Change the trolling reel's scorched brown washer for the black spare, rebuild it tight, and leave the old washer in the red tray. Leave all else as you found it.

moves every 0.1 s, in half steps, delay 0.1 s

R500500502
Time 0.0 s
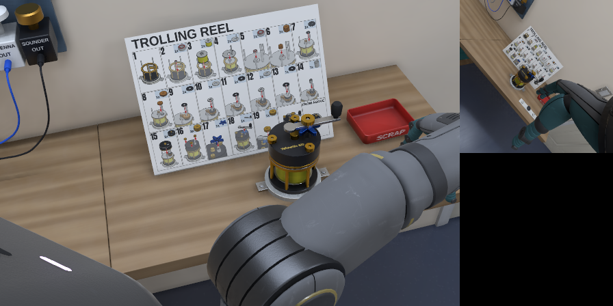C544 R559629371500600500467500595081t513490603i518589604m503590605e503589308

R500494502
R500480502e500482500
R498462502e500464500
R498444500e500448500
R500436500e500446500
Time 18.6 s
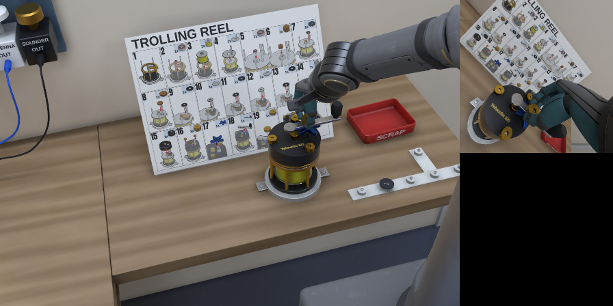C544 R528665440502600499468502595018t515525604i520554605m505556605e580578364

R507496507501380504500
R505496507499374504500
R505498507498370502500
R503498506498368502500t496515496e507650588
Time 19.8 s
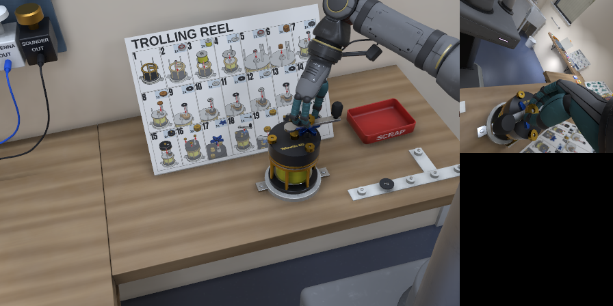C544 R529664441500600501434501425018t515525605i520555605m505556605e591627400

R498498502498616500500t500499500i500501500m500501500e597478447
R500500502498638500500t500499500i499502500m500502500
R500500500498644502500t500499500i499501500m500503500e593446419
R500500500499644504500t501497500i499503500m500504500
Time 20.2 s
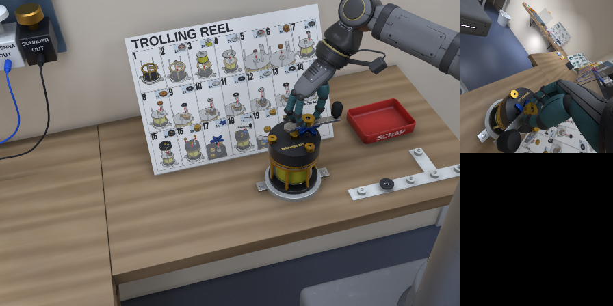C544 R529664441501600502406502466023t514522605i521557605m504557606e603623394

R500498498499642504500t500494500i500504500
R500500498499640504500t499495500i500504500m501502500
R500502498499636504500t499497500i500501500
R500504498499632504500t499500500
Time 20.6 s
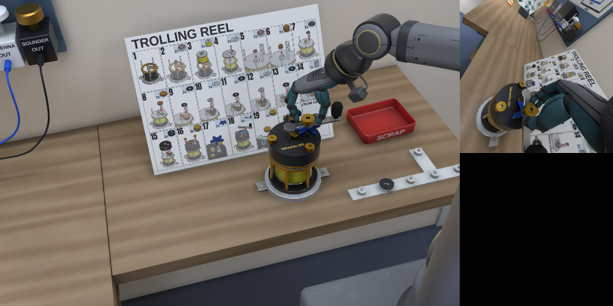C544 R529664441502600501416501555032t514517605i520562605m505561606e605596375

R500504498498630502500e310354409
R502500500500634502500
R503492504502638502500
R501488506506642501500e413494511
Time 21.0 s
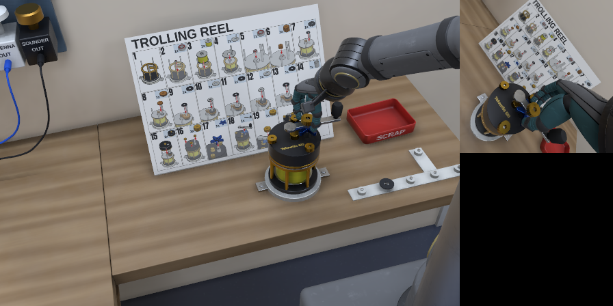C544 R529666440501600497477503597031t513517605i520561605m505561606e576577363

R501488506506644499500e450522556
R501494504504644497500
R500498502502644498500
R500502500500644498500
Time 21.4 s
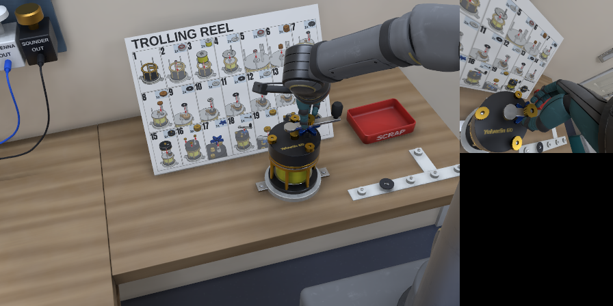C544 R529664441499600500556501583031t513518605i520561605m505561606e568582373

R502504498498644498500t499506500i500495500m500495500
R502504498498644498500t499507500i500490500m500489500e444582583
R502504498497626496500i500494500m500492500
R502502498497584496500t500501500i500494500m500494500
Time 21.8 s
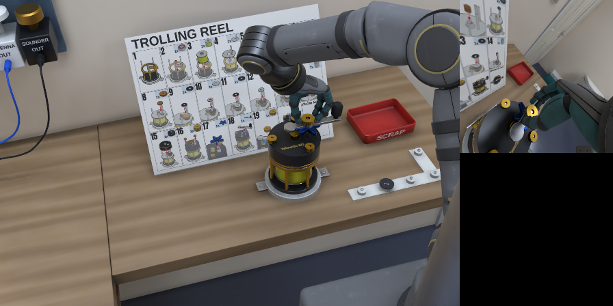C544 R529664441499600501599501514022t512521605i520555606m505556606e559593387

Rt502507498i500498499m500497498
Rt502513497i499496499m500494497
Rt502517495i499495498m499493496
Rt502513496i499496498m499494497
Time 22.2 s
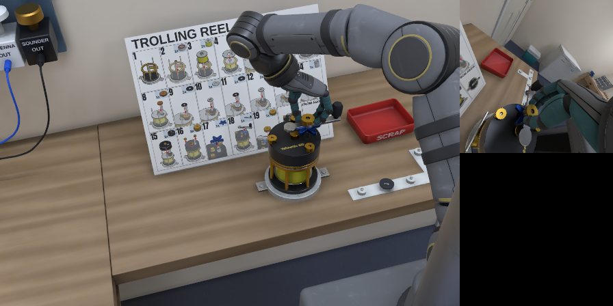C544 R529664441500600500599500487020t512522605i520554606m506555606e557597389

R500500500498496500500
R502500500500466500500t501513496i499494498m500493497
R502500500500424502500t501512497i499495499m500494498
R502498500500388502500e543436447
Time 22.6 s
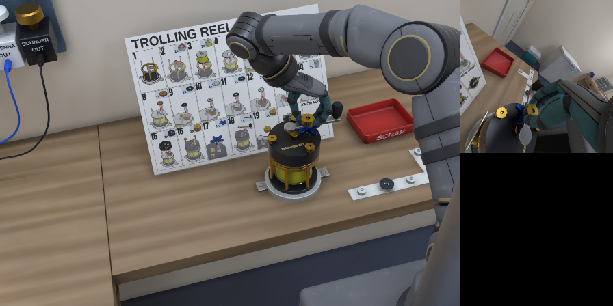C544 R529664441500600500600500497019t513523604i520554605m505555605e558594387

R502498500500372500500t500512497i499494499
R502498500500368498500t500514496i499493498m500493497
R502498500500366500500t500516496e552440417
R502498500500366500500t500517495i499493498m500493497
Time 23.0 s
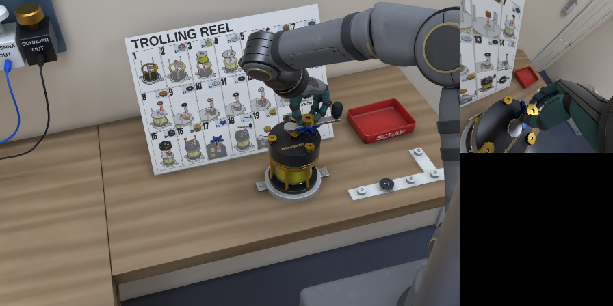C544 R528664441500600500577500564019t514523605i520554605m505555605e566583375

R502498500500366500500
R502500500500370500500
R502500500500374500500e545484453
R502502500500380500500
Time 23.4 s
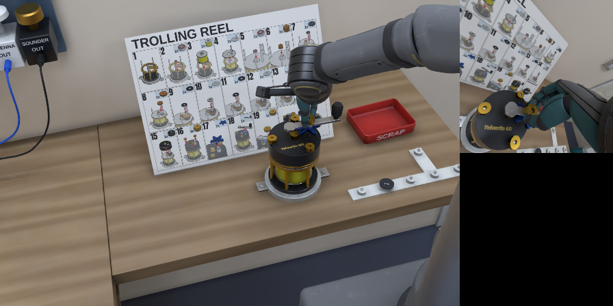C544 R528664441500600499519501598019t514523604i520554605m505555605e571577365

R502502502500384502500t499515496i499492498
R503500504500386502500e669584563
R505496503501384504500
R505496505501378504500
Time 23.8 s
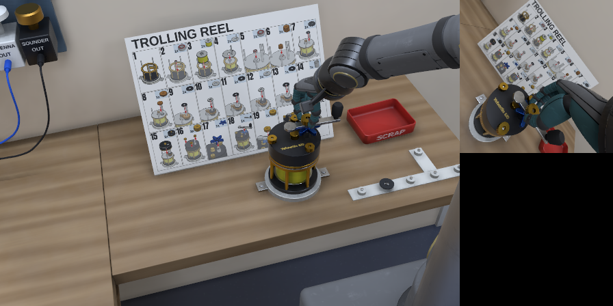C544 R528665440502600500445501583019t513524604i520554605m505556605e596587370

R505496505499374504500
R503498506498370502500
R503498504498366502500
R501500504498366502500
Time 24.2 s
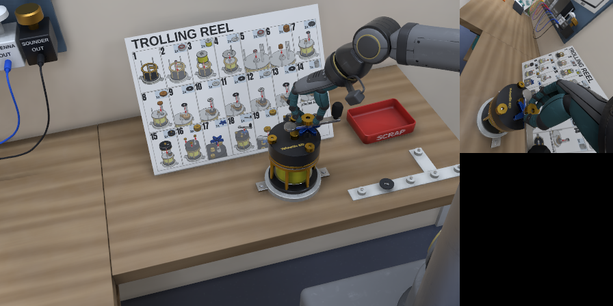C544 R529664441501600501403501525019t514524605i521555606m505555605e610615384

R501500504496366503500t497515495i498491497e426580584
R500500502496366501500
R500500502496368501500
R500498502498400500500
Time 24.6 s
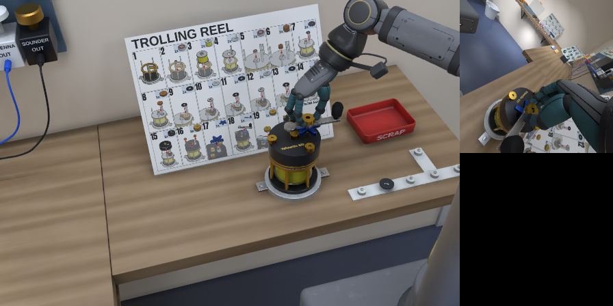C544 R529664441500600501414501450019t514524604i520555606m505555605e597625398

Rt498512497i499492498m500493498
R500498502498514500500t499505499i499497499m500497499e512508496
R500500502498576498500t500499500i500501500m500501500
R500500502498618500500t500499500
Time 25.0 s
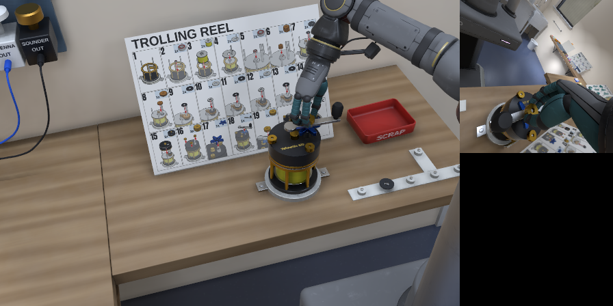C544 R529664441500600501429500430020t513523605i521555606m505556605e594626399

R500500500498638500500t500499500i500502500m500502500e606460427
R502498500498644502500t501498500i500502500m500502500
R502498498498644502500t501496500i500504500m500505500
R500500498499642504500t500495500i499504500m500503500e521372408
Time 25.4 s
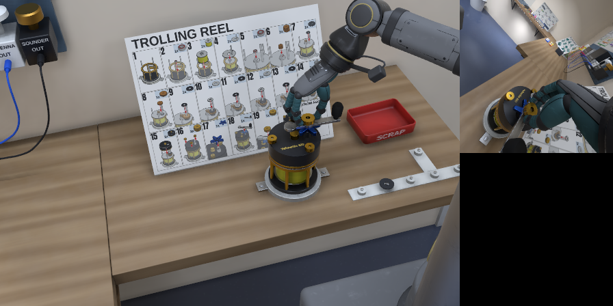C544 R529664441502600501401502489024t513522605i521558606m505558605e607620390

R500502498499640504500t499497500
R500502498499636504500i499501500
R500504498498630502500
R500504498500630502500e304360408
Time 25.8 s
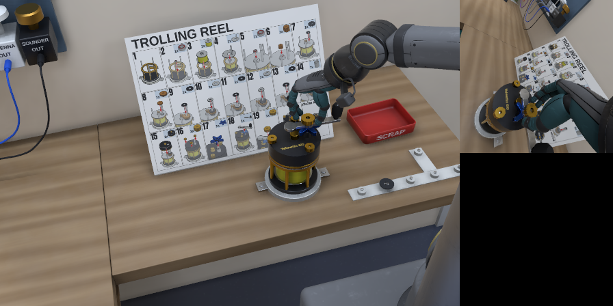C544 R529664441501600499430501571031t513518605i520562606m505561605e597588371

R500498502502634502500
R501490504504640501500
R501486506504642501500
R501490506504644499500e452524560
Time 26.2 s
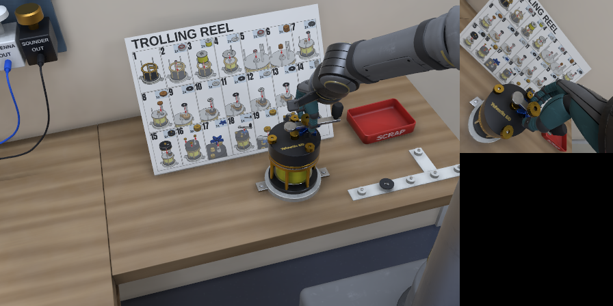C544 R528665440500600498500502600031t513518605i520562606m505561605e572577363

R503496506504644497500e461542589
R503500504502644498500
R502502500499644496500
R502502498498644498500t500506500i500493500m500495500
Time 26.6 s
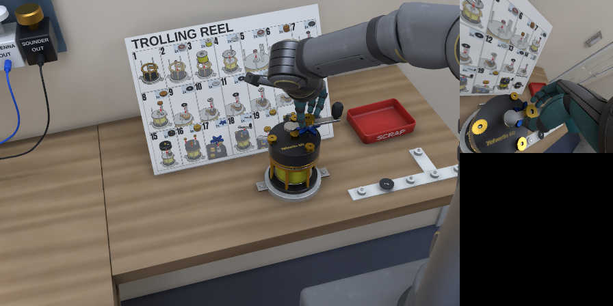C544 R529664441498600501573501568031t513518605i520562606m505561605e565584377

R500502498497644496500m500489500e443580581
R500502498497622496500t500506500i500493500m500494500
R502504498497578496500t500500499i500493500m500494500
R501502496498536498500t501506499i500496499m500497498
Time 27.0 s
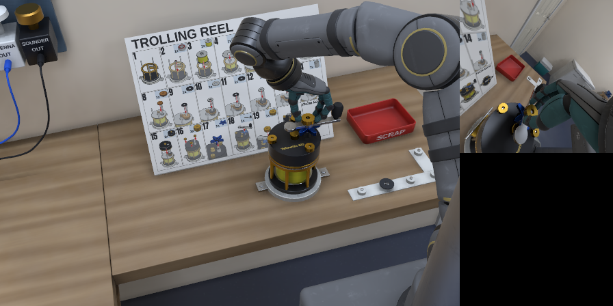C544 R529664441500600501600500496022t512521605i520555606m505556606e557595388

R502502498t502511497i499495498m500494497
Rt502518495i499494497m500493496
Rt501512497i499496498m500495498
R500500500500494500500
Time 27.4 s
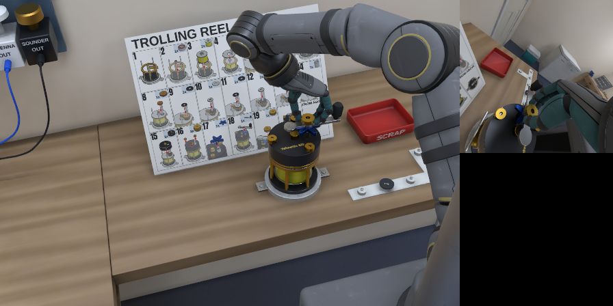C544 R529664441500600500599500487019t513523604i520554605m505555605e556596389

R500500500500462500500
R500498500500420500500i499495499e529456463
R502498500500386500500
R502498500500370500500
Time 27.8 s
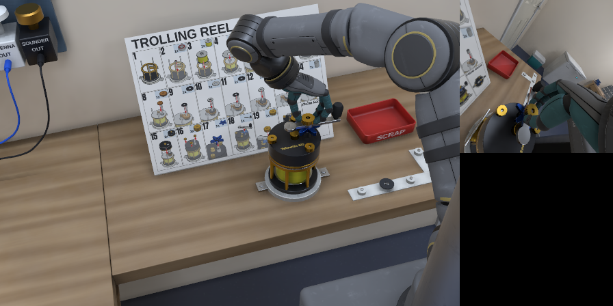C544 R529664441500600500600500505020t513523604i520554605m505555605e558593387

R502500500500366500500t501512497i499493498m500494497e555434421
R502500500500366500500t501514496m500493497
R502500500500368500500i499492498
R502498500500368500500t500515496i499493498
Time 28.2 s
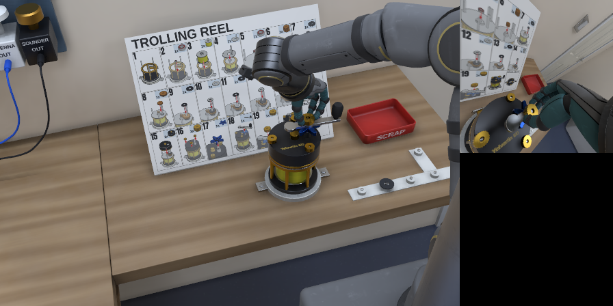C544 R529664441500600500561500580019t514523604i520554605m505554605e568580371

R502500500500370500500e536470428
R502500500498374500500
R502502500500380500500e580508496
R502502502500386502500
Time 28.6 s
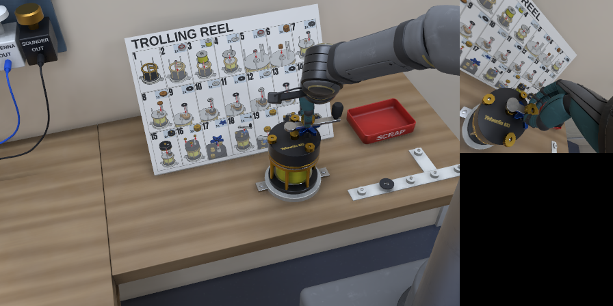C544 R529664441501600499490501599019t514524604i520555606m505555605e576577362

R502500502501386504500
R503496504501384504500
R503496504501378504500
R503498504498374502500
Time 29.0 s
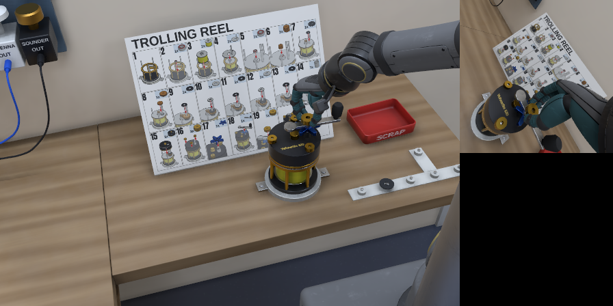C544 R529664441501600500430501571019t513524604i520555605m505556605e604594374

R503498504498370502500
R501500504496368503500
R500500502496366503500e455610590
R500500502496366501500t498513496i499491497
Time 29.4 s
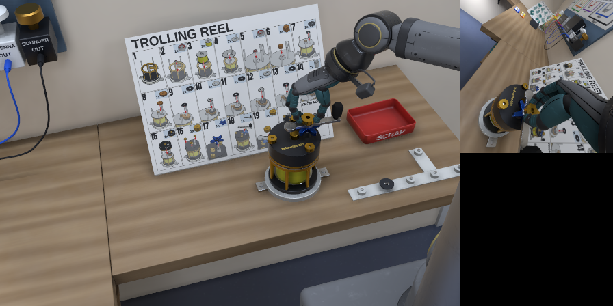C544 R529664441501600501400501504019t515524604i520555606m505555605e608619388

R500500502498364500500
R500500500498370500500e387536568
R500500500498404500500
R500500500496450501500t498511497i498493498m500494498
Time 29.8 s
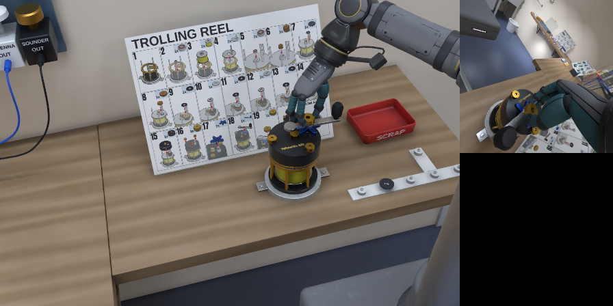C544 R529664441500600501425501433019t514524604i521555605m506555605e592626400

R502500500498520498500t499504499i499498499m500498499
R502500502498580498500t500499500i500501500m500501500
R502498502498622498500i500501500m500501500e604478442
R502498500498640500500t500498500i500502500m500502500
